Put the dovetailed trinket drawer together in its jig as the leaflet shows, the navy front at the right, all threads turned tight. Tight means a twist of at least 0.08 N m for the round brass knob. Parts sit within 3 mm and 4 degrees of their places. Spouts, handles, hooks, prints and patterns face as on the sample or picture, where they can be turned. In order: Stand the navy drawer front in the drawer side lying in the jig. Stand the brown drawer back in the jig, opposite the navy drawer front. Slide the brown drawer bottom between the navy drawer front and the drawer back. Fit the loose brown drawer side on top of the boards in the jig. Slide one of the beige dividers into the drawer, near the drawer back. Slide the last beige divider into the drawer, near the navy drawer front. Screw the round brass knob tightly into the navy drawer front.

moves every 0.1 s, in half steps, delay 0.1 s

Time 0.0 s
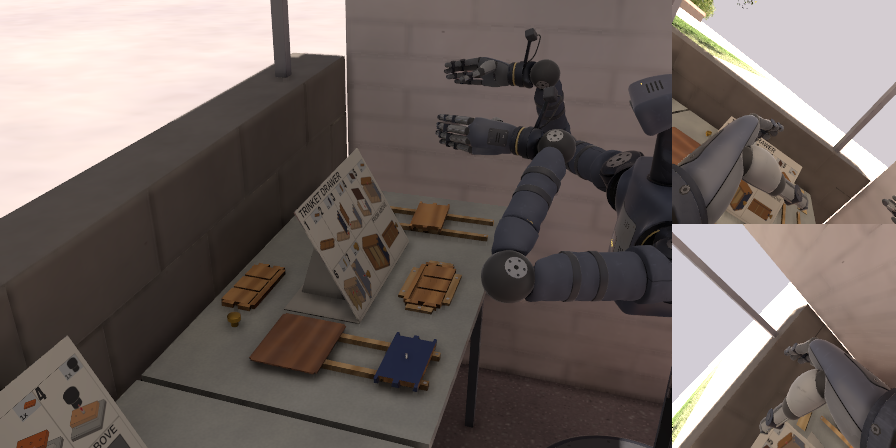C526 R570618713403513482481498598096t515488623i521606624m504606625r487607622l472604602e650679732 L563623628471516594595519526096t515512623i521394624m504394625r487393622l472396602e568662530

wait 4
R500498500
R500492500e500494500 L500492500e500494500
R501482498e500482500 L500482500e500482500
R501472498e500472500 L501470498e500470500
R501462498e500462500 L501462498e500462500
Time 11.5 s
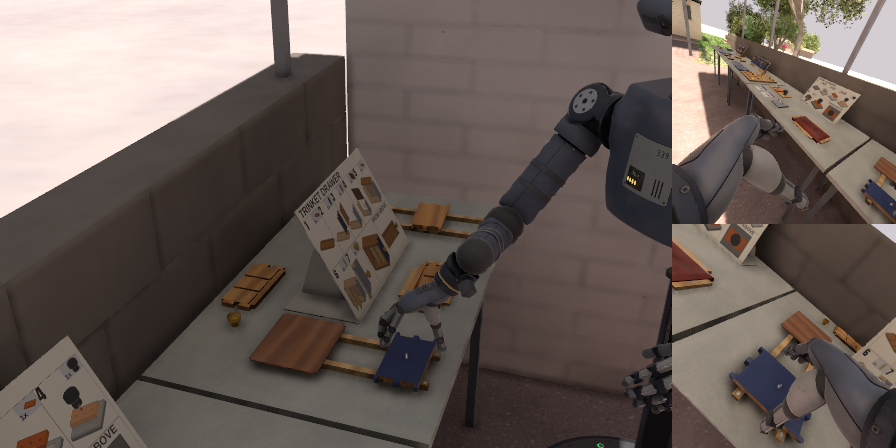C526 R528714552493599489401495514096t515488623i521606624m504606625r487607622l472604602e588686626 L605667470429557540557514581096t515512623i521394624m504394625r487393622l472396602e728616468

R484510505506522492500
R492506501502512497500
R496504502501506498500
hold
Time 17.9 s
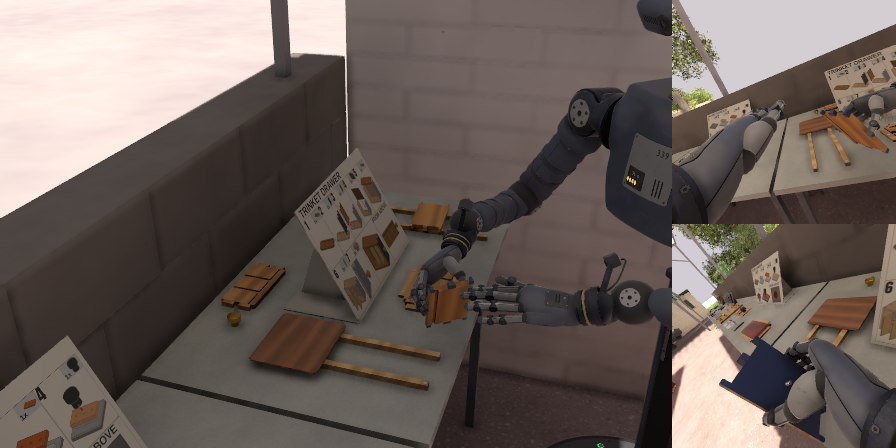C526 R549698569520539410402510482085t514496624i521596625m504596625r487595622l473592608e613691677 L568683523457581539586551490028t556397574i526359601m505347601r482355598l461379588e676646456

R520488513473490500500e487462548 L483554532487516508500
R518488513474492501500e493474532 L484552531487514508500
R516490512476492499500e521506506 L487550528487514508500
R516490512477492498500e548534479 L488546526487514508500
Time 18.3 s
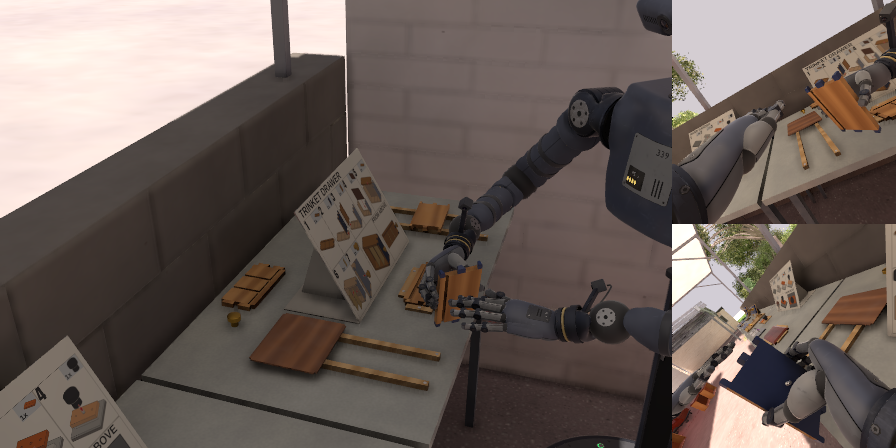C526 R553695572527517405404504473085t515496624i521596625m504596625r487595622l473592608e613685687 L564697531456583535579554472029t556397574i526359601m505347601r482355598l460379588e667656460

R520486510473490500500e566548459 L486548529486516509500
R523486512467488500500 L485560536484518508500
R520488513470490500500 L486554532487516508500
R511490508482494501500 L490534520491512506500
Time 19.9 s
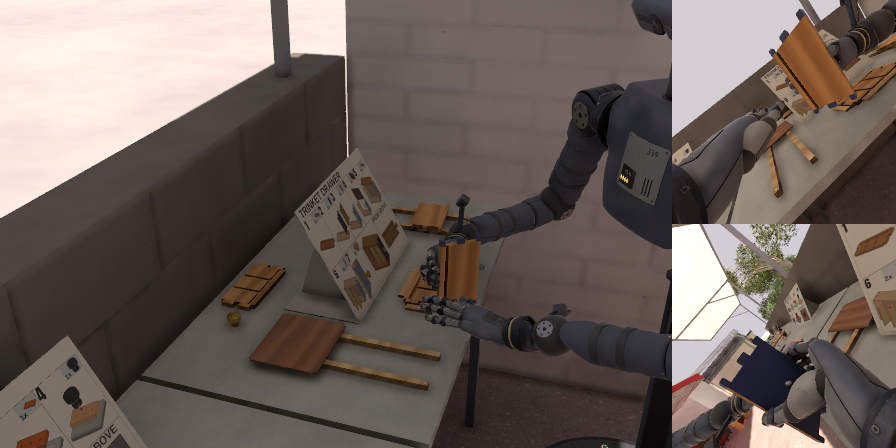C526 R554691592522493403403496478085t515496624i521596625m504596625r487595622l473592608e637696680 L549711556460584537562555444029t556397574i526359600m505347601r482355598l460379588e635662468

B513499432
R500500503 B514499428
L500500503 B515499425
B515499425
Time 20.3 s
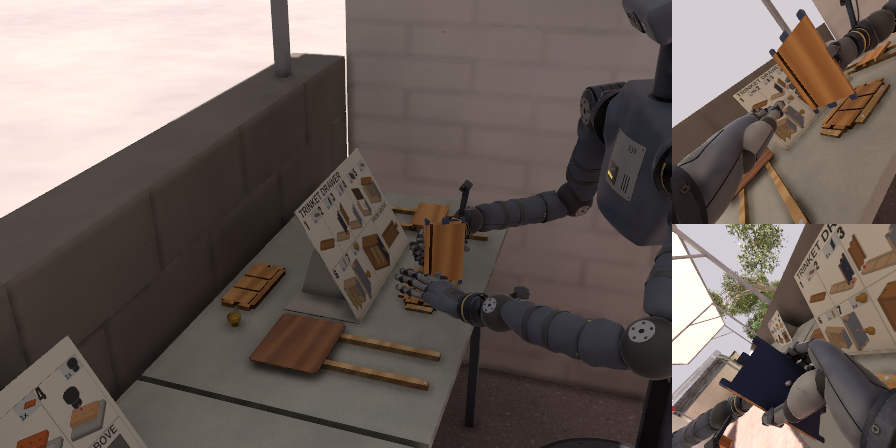C526 R550691614503494400400496497085t515496624i521596625m504596625r487595622l473592608e647696684 L539711579468584544550555433029t556397574i526359600m505347601r482355598l460379588e611662475

B514499426
Rt500527501i500484501r501495500 B514499429
B513499434
B511499440
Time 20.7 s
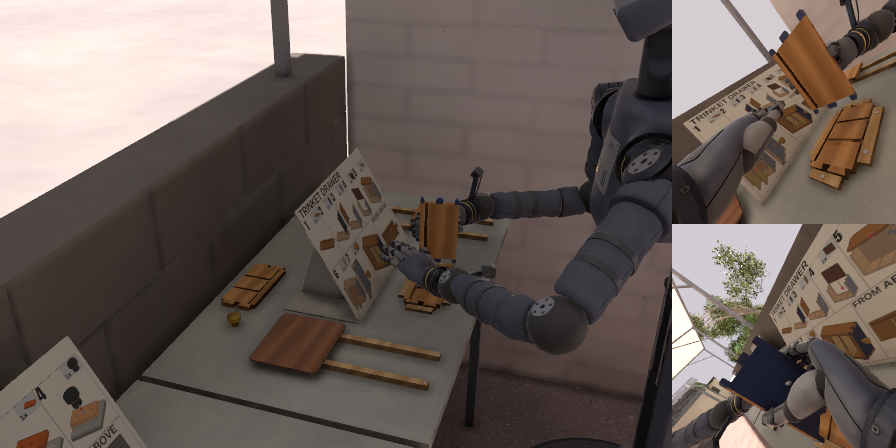C526 R552691640481493402402496520085t515496624i521596625m504595625r487595622l473592608e663696686 L533711609479584550533555423029t556397574i526359600m505347601r482355598l460379588e579662491

B510499448
L501498498 B508499458
L500498497 B506500470
R500498497 B504500481
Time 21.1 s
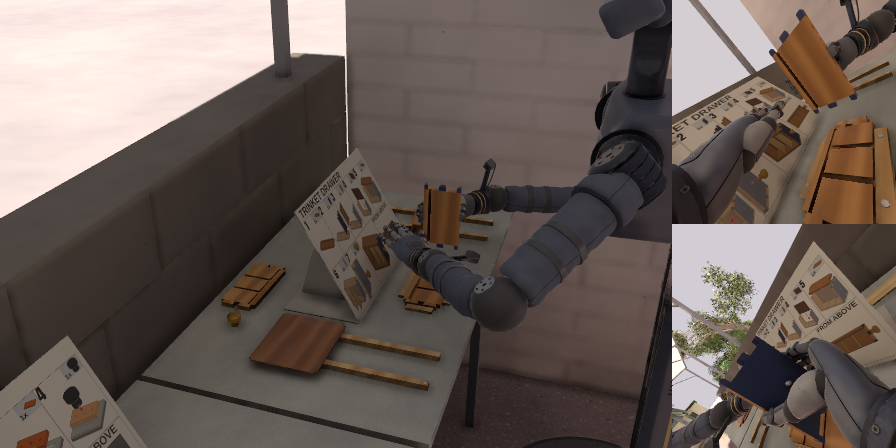C526 R556691657466493406406496534085t515496624i521596625m504595625r488595621l473592608e674696686 L533711629487584553522555419029t556397574i526359600m505347601r482355598l460379588e559662507

L501500496 B502500491
R500498497
hold
hold
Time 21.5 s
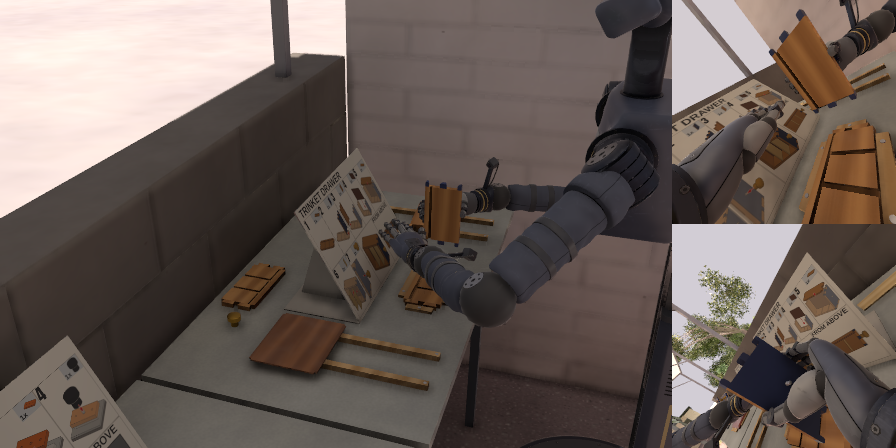C526 R557691659464493407407496537085t515496624i521596625m504595625r488595621l473592608e676696686 L533711632488584553520555419029t556397574i526359600m505347601r482355598l460379588e555662511

hold
R497534498 L497500500500498500500l500497497
R494564495497500500500 L494500501
R494558495 L494500501500498500500
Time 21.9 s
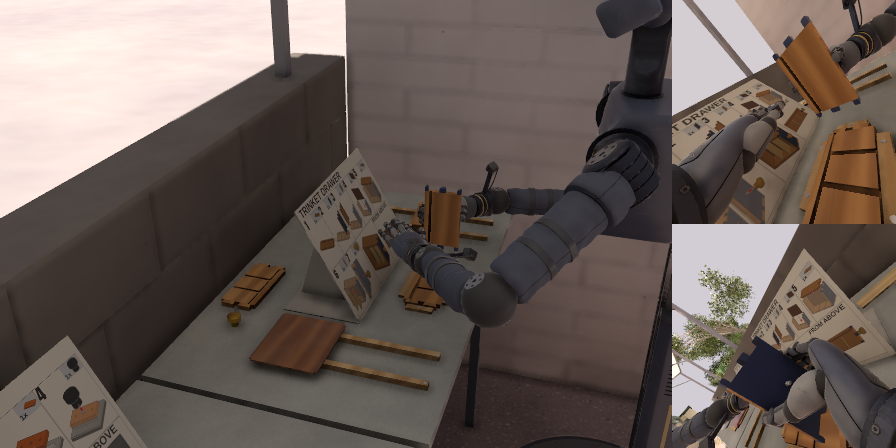C526 R557696659464493407407496536085t515496624i521596625m504595625r488595621l473592608e675697684 L533711632487584553520555419029t556397574i526359600m505347601r482355598l460377586e556662511

R497538498
R500518500
Ll500501500
hold
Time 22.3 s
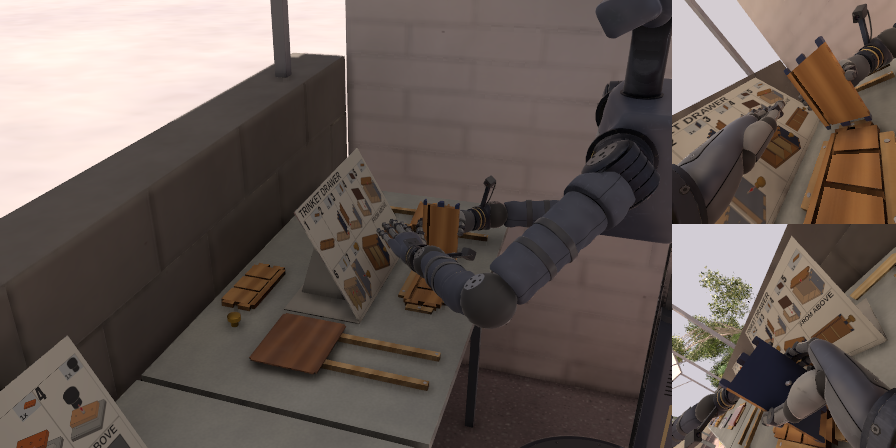C526 R556703658464492407407496536085t515496624i521596625m504595625r488595621l473592608e673700678 L532711632487584553521555419029t556397574i526359600m505347601r482355598l460376584e556662511

Ll500501501
Rt500526501r500495501
Ri500488501
hold
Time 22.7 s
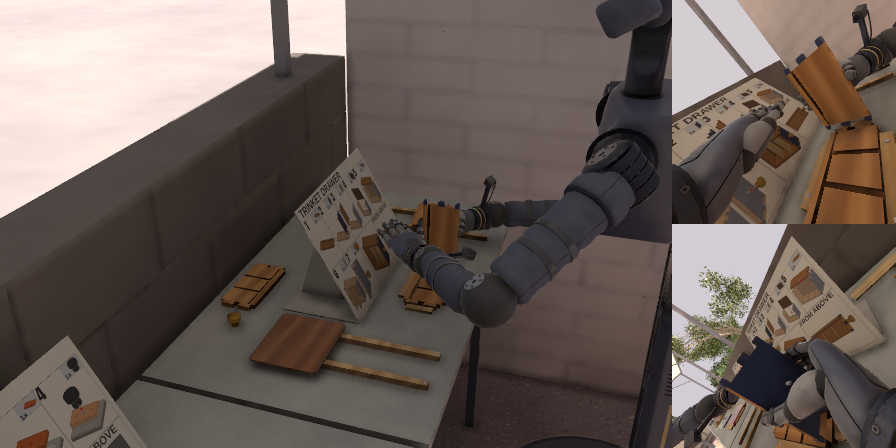C526 R556703658464492407407497537085t515496624i521596625m504595625r487595622l473592608e673700678 L532711632487584553521555419029t556397574i526359600m505347601r482355598l460377585e556662511

hold
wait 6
R502508501503500500500
R503514502506500499500
R502512501
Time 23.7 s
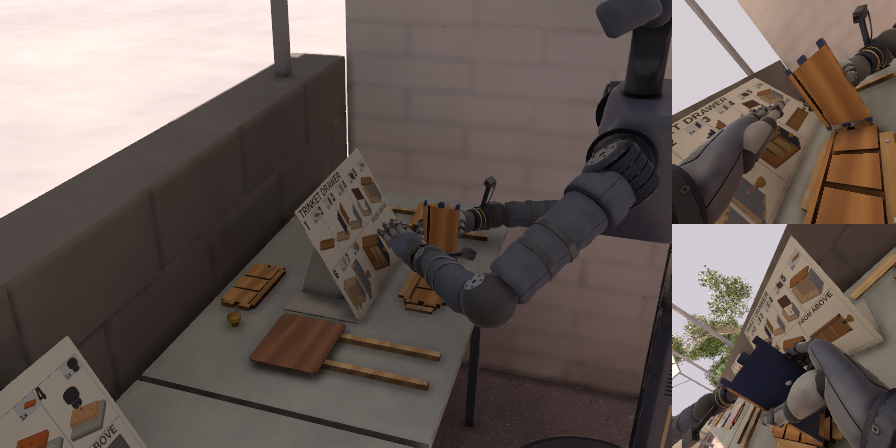C526 R556704659464494407407496536085t515496624i521596625m504596625r487595622l473592608e673700678 L532711632487584553521555419029t556397574i526359600m505347601r482355598l460377586e556662511

hold
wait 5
R501500498
R501500498498500499500
R501502498
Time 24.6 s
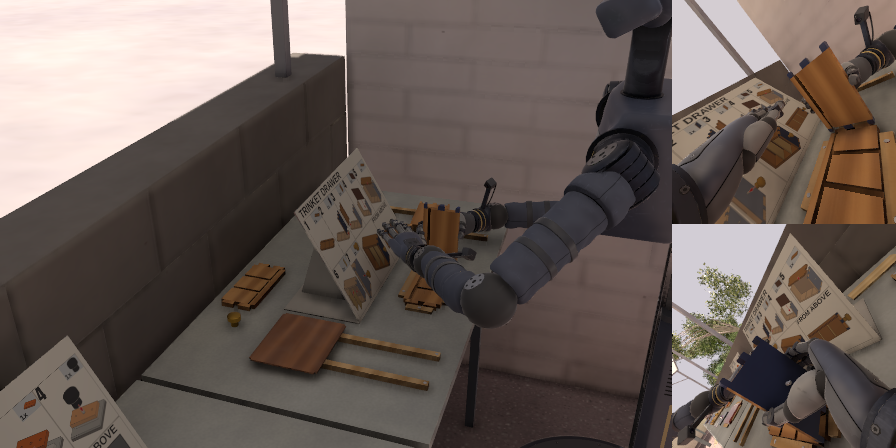C526 R556705658464494407407497536085t515496624i521596625m504596625r487595622l473592608e673700678 L532711632487584553521555419029t556397574i526358600m505347601r482355598l460377586e556662511

R500504500
R500506500 Li500499499
R500508500
R500510500
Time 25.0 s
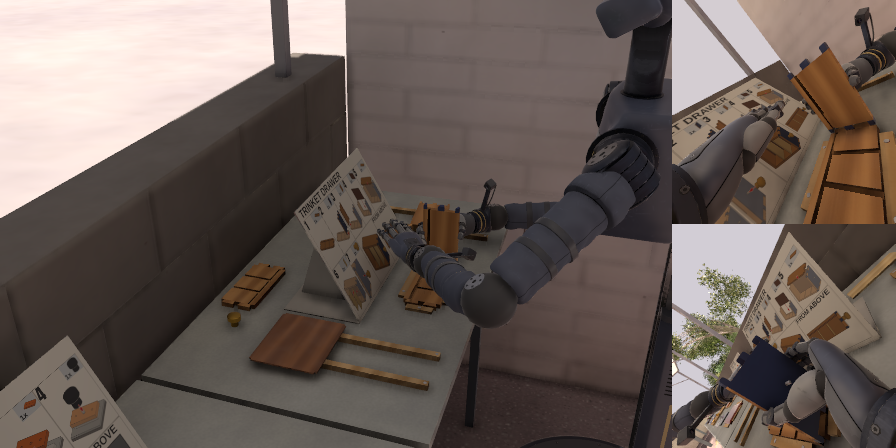C526 R556706658464494407407496537085t516496624i521596625m504596625r487595622l473592608e673700678 L532711632487584553521555419029t556397574i526358599m505347601r482355598l460377586e556662511

R502512501 Li501499498
R502510501501500498500
hold
Li500500499
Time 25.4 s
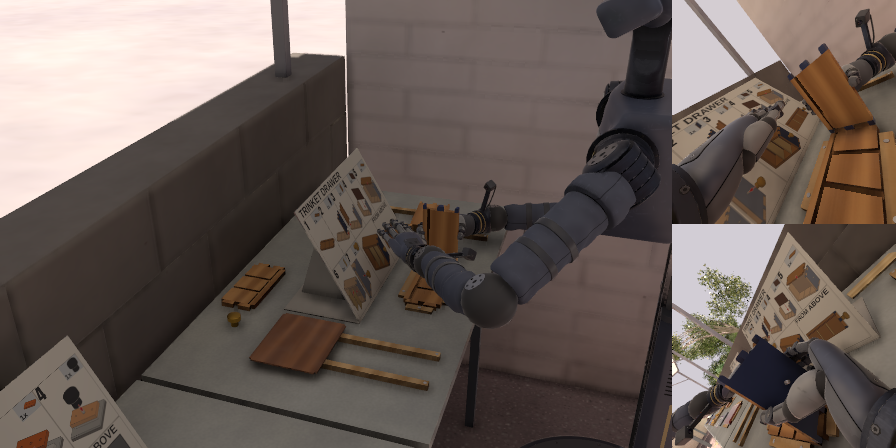C526 R556707659464494407407496537085t518496625i522596625m504596625r488595622l473592608e672700677 L532711632487584553521555419029t556397574i527359600m505347601r482355598l460377586e556662511

hold
Li500499499
Li500496495
hold
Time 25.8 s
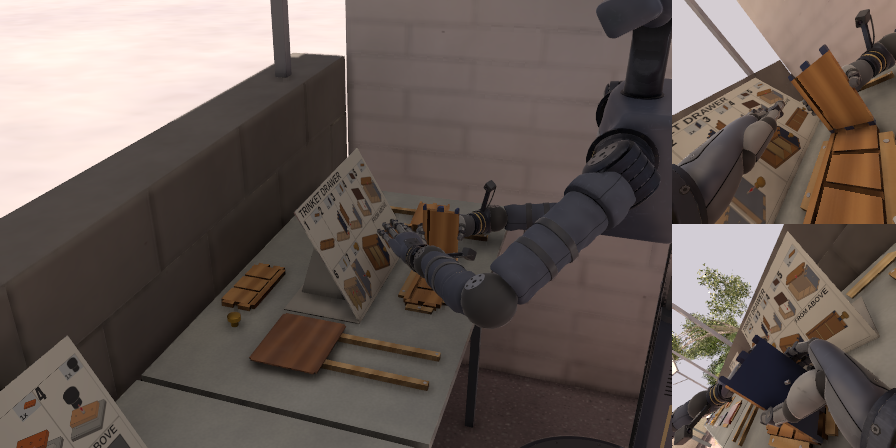C526 R556707659464494407407496537085t518496625i521596625m504596625r488595622l473592608e672700677 L532711632487584553521555419028t556397574i527360602m505347601r482355598l460377586e556662511

hold
L524488535496500499500
L547476568494500498500
L556470582494500498500
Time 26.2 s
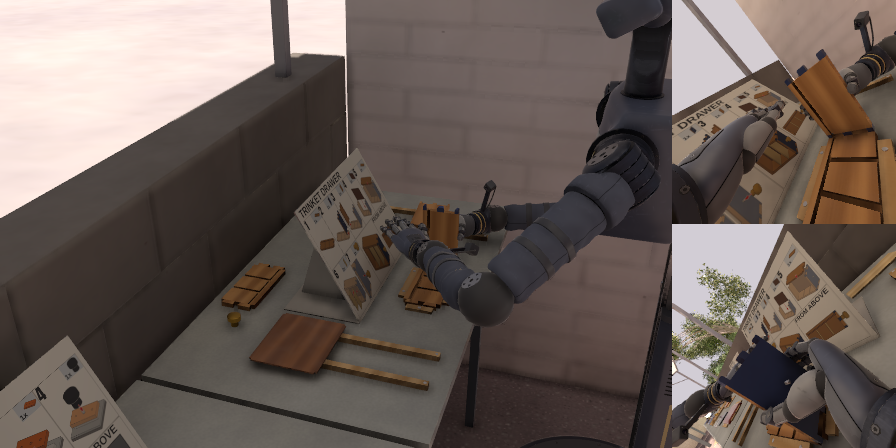C526 R556707658464494407407496537085t518496625i521596625m504596625r488595622l473592608e672700677 L536710637488585552521553418028t556397574i526360601m505347601r482355598l460377586e555663513

L556472582492500497500
L556472579494500495500
L557472578495500496500
L557478575494502498500t500499499i502497496e489508582
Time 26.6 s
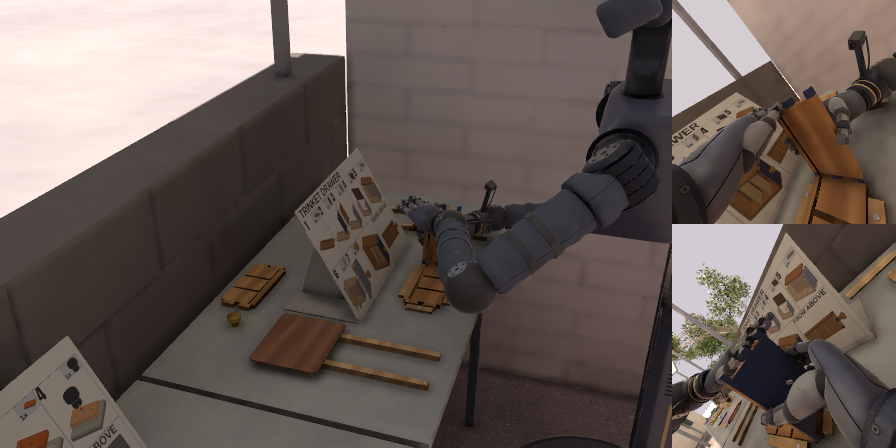C526 R557707659463495407407496537084t516495624i521595625m504594625r488595622l473592608e673700677 L548704654490588547523548416028t553396575i524360601m505347601r482355598l460377586e551667529

Rl499499500 L550492563494502498500i503497496e494506575
Ri500491501 L525508536t501500500i501497496
R500502497l499497501 L509524512
R501506496l499496502 L500528500
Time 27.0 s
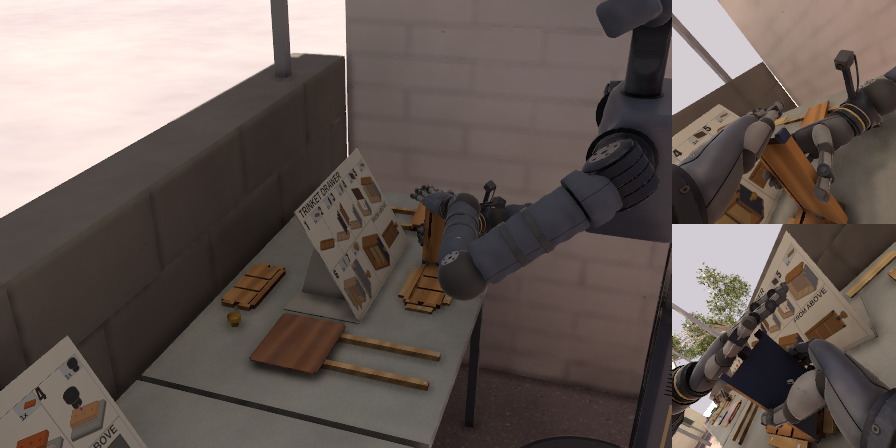C526 R556707659464495407407497536084t517496624i521595625m504593626r487595622l472593608e673700677 L556703665491589544523545414028t555396574i526359600m505347601r482355598l460377586e550669543

R500512497 L498524499
R500514497t497526501l500496501 L497526498t501500500
R500514497 L497534498
L495540496t501501500
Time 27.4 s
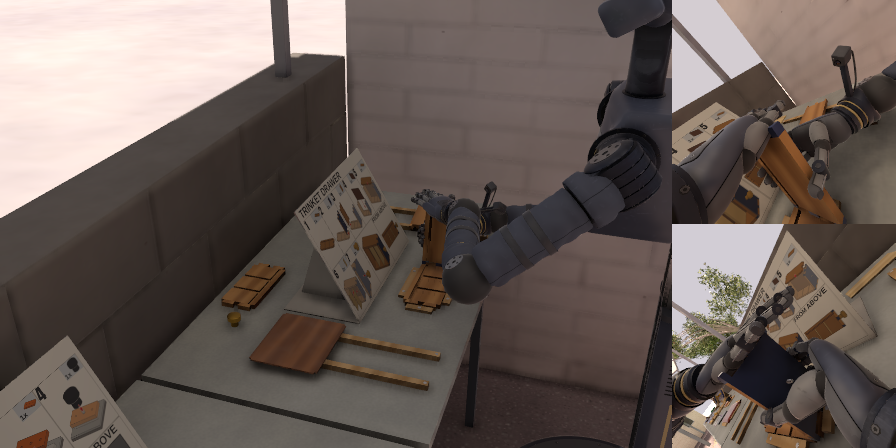C526 R557708659464495407407496536083t518496624i522595625m504593626r488595622l472592608e672700677 L557706666491589545523546414028t557396574i526359600m505347601r482355597l460377586e552671544

R498510496 L494544495t497499500
L494544495r501500500
L494544495t494498500
Lt500501500
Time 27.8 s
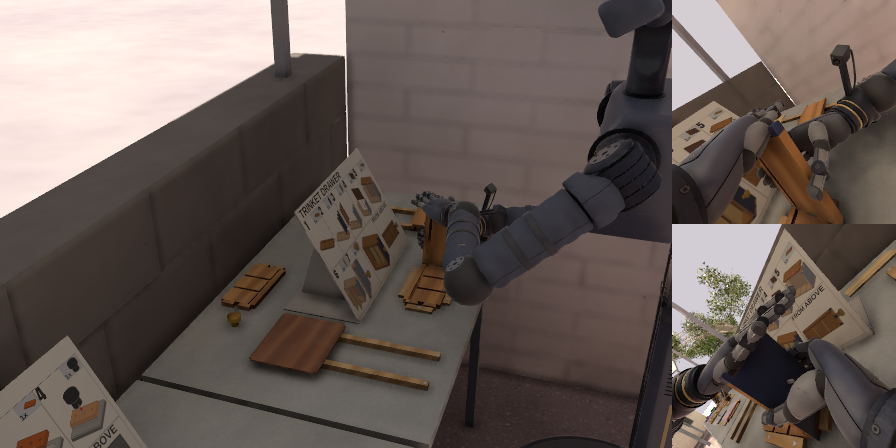C526 R557709659464495407407496536083t516497624i521596625m504594626r487595622l472592608e672700677 L557707666491589545523546414027t554395574i526359600m505347601r482355597l460377586e553672544

Lt503502500
Lt503501500
hold
L496538492t504501501r499501501
R496500495 L496520492t504502501
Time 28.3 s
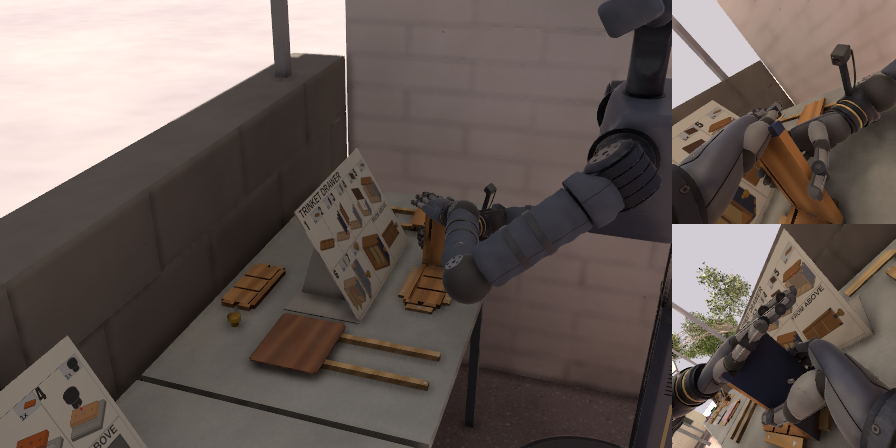C526 R557709659464495407407496536083t516497624i521596625m504594626r487595622l472592608e672700677 L557708666492589545523545414027t552395574i526359600m505347601r483355597l460377586e552672544

R496496495 L495500494t505502501
L495480496t504502500
L497464498
L500460497t500500499e486478499
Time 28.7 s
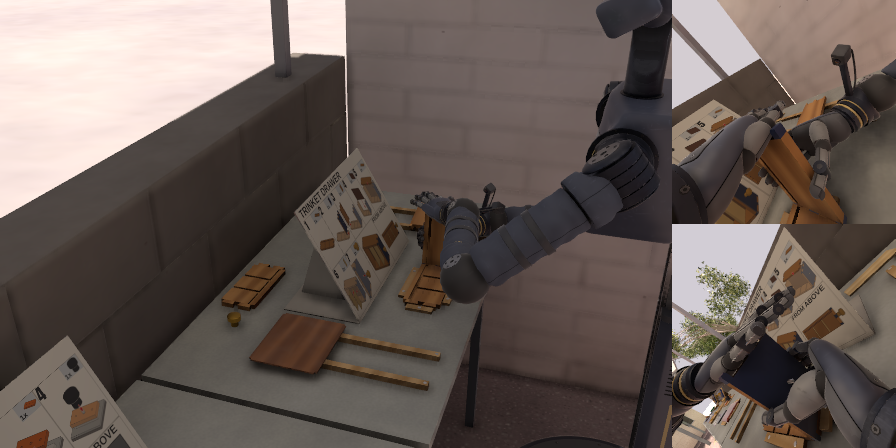C526 R556709659464495407407497536083t516497624i521596625m504594626r487595622l472592608e672700677 L556706665492590544524544413029t557397575i526359600m505347601r482356598l460377586e551671544

L501470498t498499500e486478502
L500484500e493490502
Le499498502
hold
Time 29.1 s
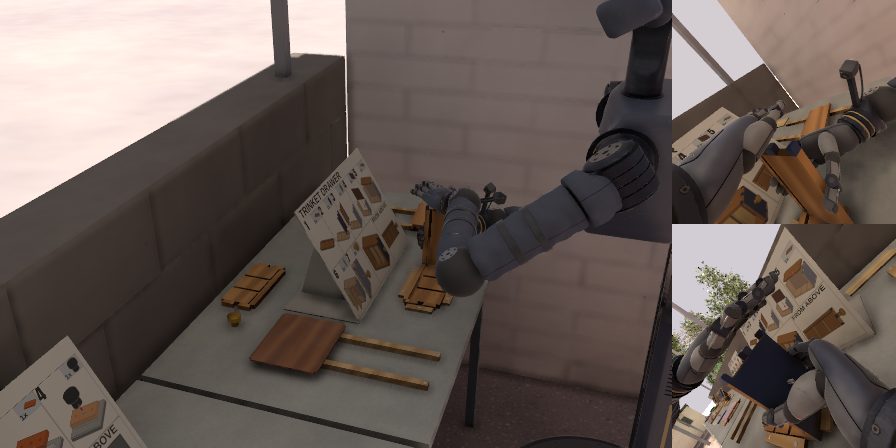C526 R556709659464495407407497536083t515497624i521596625m504594626r487595622l472592608e672701677 L556699665491589545523545414029t556396575i526359600m505347601r482356598l460377586e549667544

hold
hold
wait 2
R498498493507500498500
R497496488514500495500
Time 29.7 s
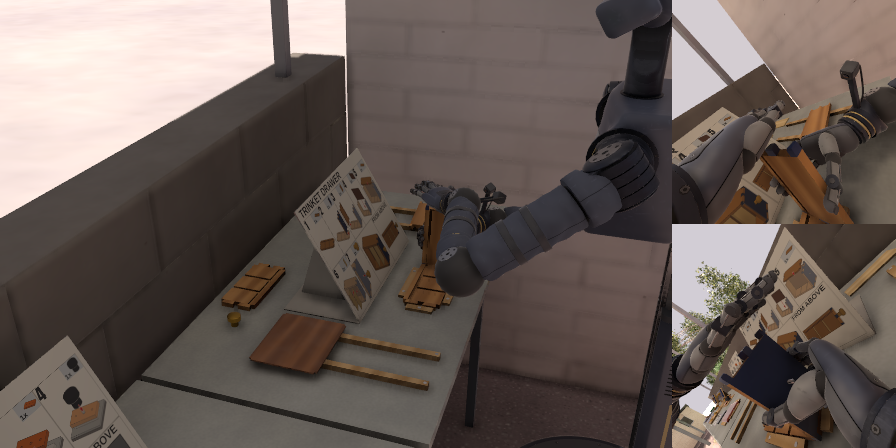C526 R556709659464495407407497536083t515497624i521596625m504594626r487595622l471592608e672700677 L556699665491589545523546414028t556396575i526359600m505347601r482356598l460377586e549667544

R497496488514502495500
R497498490511502496500
R498500493
R498500496502500501500
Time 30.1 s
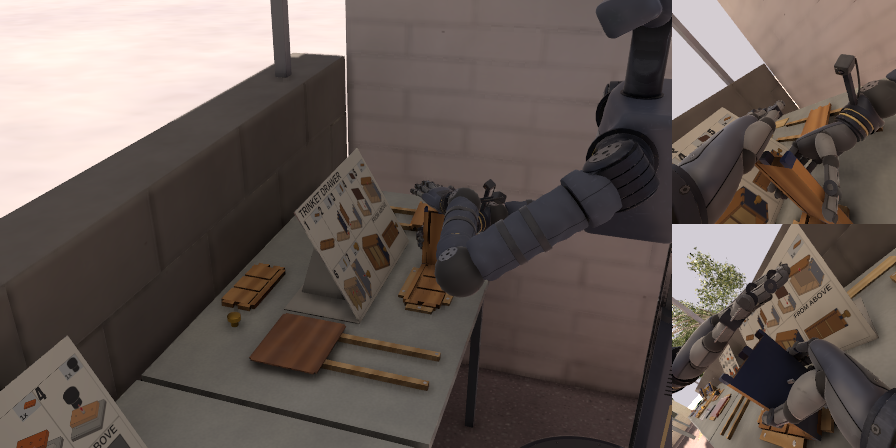C526 R556709657463506407407497536083t515497624i521596625m504594626r487595622l471592608e674699681 L556699665491589545523546414028t556396575i526359600m505347601r482356598l460377586e549667544

R500498497
hold
hold
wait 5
R500500497501500498500
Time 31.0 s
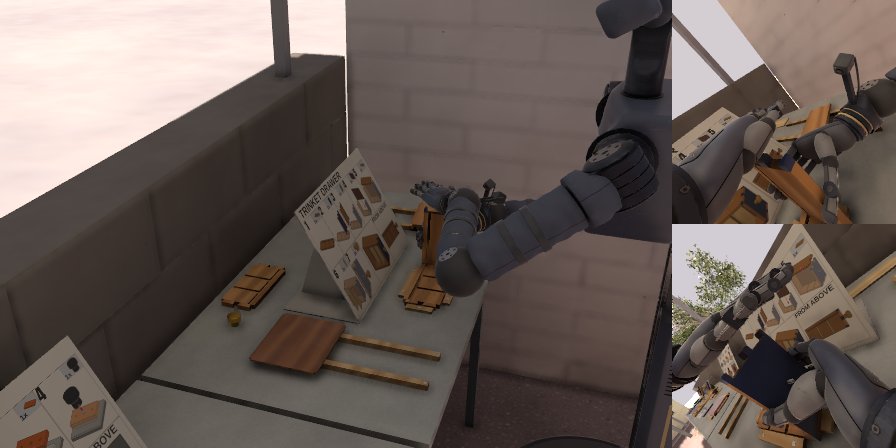C526 R556709656464507407407496536083t515497624i521596625m504594626r487595622l471592608e674699681 L556699665491589545523546414028t556396575i526359600m505347601r482356598l460377586e549667544

R498500496
hold
hold
hold
hold
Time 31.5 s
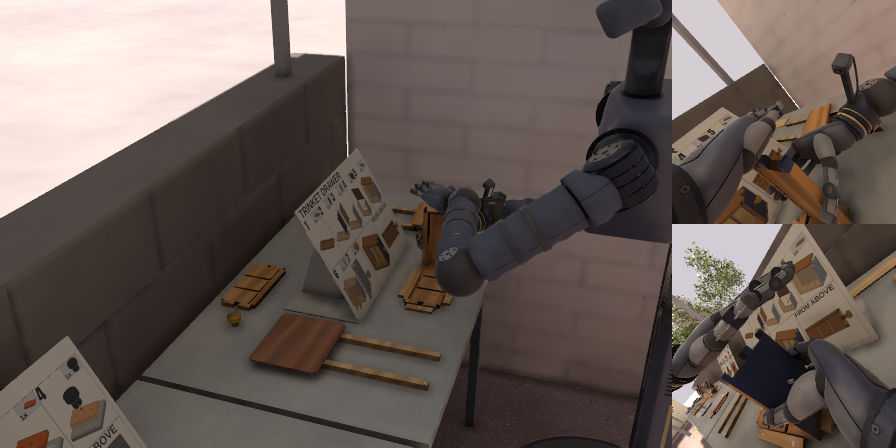C526 R555709656464508407407497536083t515496624i521596625m504594626r487595622l471592608e673698682 L556699665491589545523546414028t556396575i526359600m505347601r482356598l460377586e549667544

hold
Rt499513502i500495501m500496500r500497500l501498501
Rt501500500i500500501m500499500r500500501l500499500
Rt500499500i500502500m500502500r500502500l500501500
Rt500498500i500503500m500503500r500503500l500503499
Rt500498501i500503500m500504500r500504500l500504499
Rt500494499i500507499m500509500r500508500l500508496
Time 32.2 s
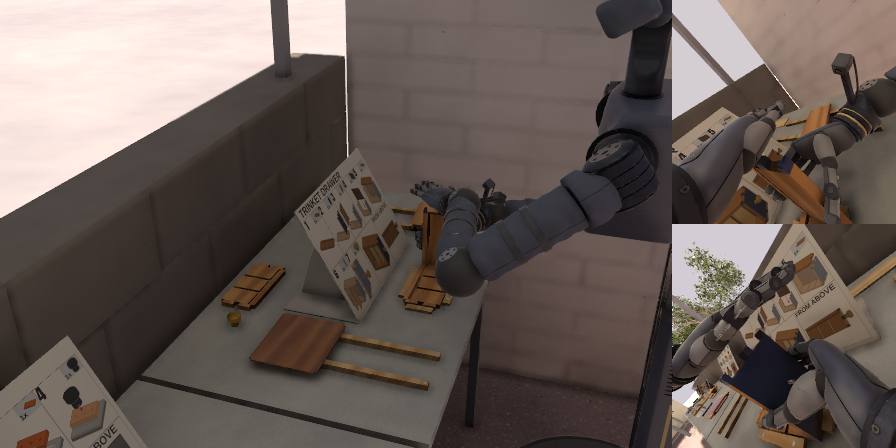C526 R555709656464507407407497536092t515492624i521600625m504597626r487599622l471595607e673699682 L556699665491589545523546414028t556396575i526359600m505347601r482356598l460377586e549667544

Rt500494498i500508498m500509499r500508500l500509495
Ri500506498
Rt500499500i500502500l500506497
Ri500499500
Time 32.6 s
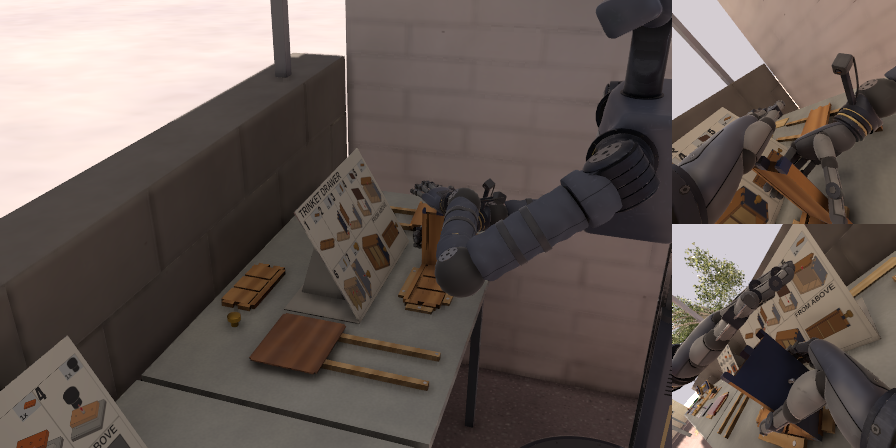C526 R555709656464507407407497536096t515486622i521608623m503605625r487606622l472601604e673699681 L556699665491589545523546414028t556396575i526359600m505347601r482356598l460377586e549667544

Ri500498501
hold
Rt500501500
hold
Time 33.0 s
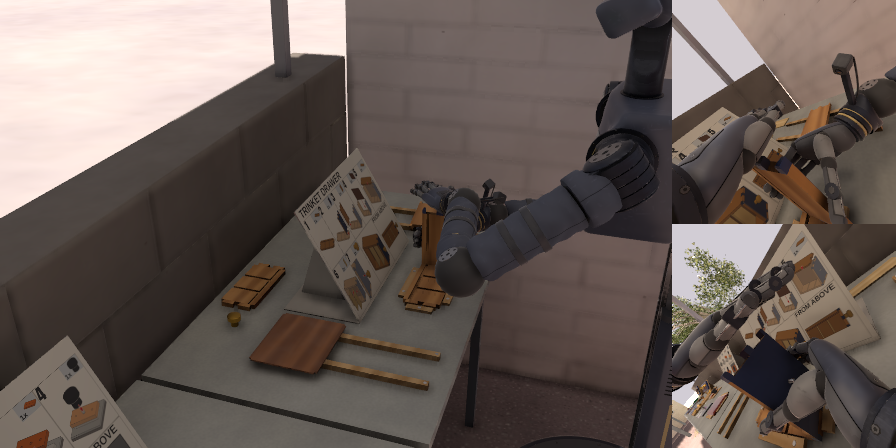C526 R555709656464507407407497536096t515488623i521606624m503606625r487606622l472605602e673699681 L556699665491589545523546414028t556396575i526359600m505347601r482356598l460377586e549667544

Rl500499500
hold
hold
Rl500499501
hold
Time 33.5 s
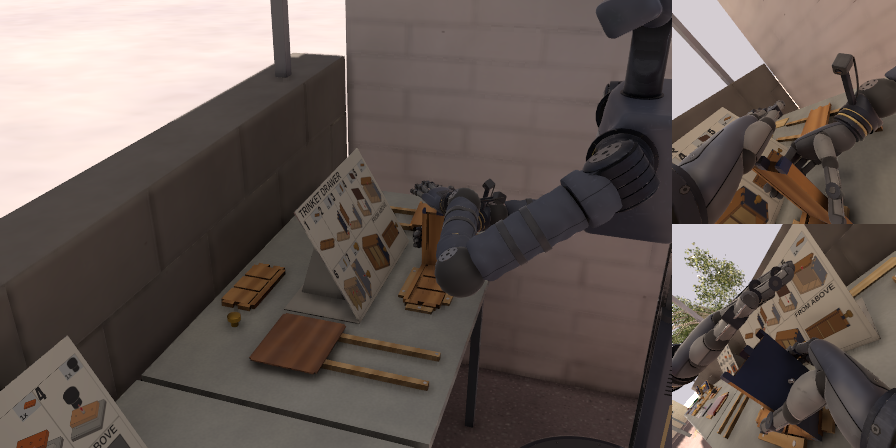C526 R555709656464507407407497536096t515488623i521606624m503606625r487606622l472604602e673699681 L556699665491589545523546414028t556396575i526359600m505347601r482356598l460377586e549667544

hold
Rl500501500
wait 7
R502500501
hold
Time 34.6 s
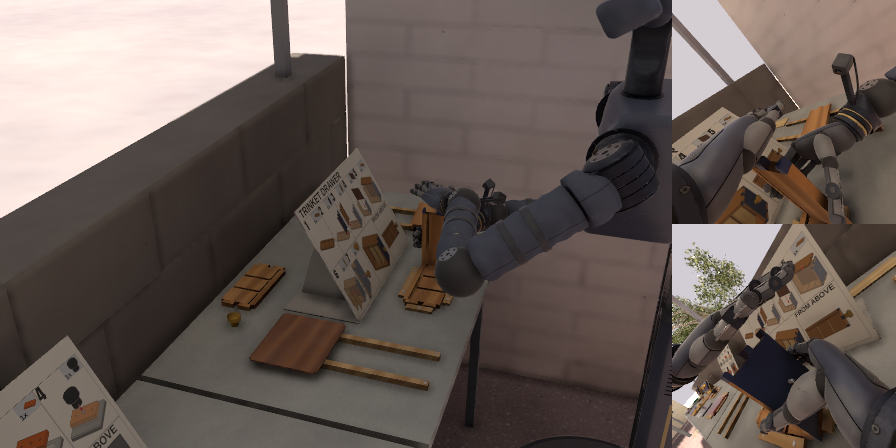C526 R555709656464507407407497536096t515488623i521606624m503606625r487606622l472603603e673699681 L556699665491589545523546414028t556396575i526359600m505347601r482356598l460377586e549667544

hold
hold
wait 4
R509492522e507490518 L492494497491504498500
R516484545503500500500 L485486494484508495500
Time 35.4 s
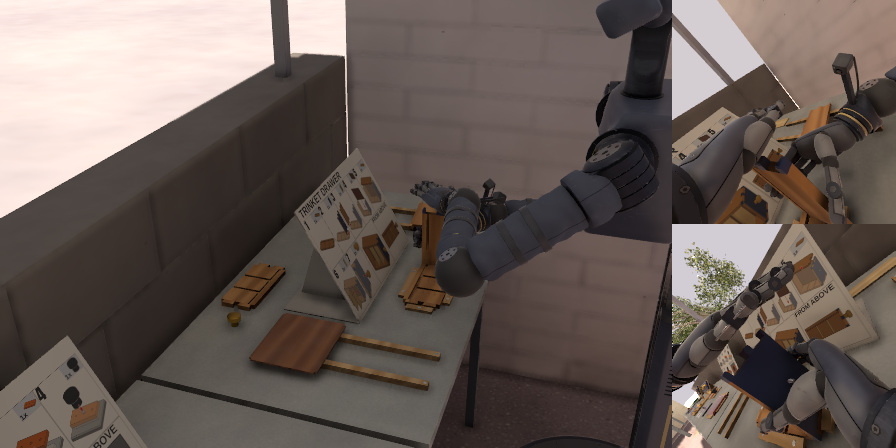C526 R556709656464507407407497536096t515488623i521606624m503606625r487606622l472603603e674699681 L556699665492589544523545414028t556396575i526359600m505347601r482356598l460377586e549667544

R524476558504504498500 L482484491481510496500
R529470562507510498500 L482486491479510494500
R535458564512516494500 L483484490479510494500
R536452562516520492500 L484482491484510495500
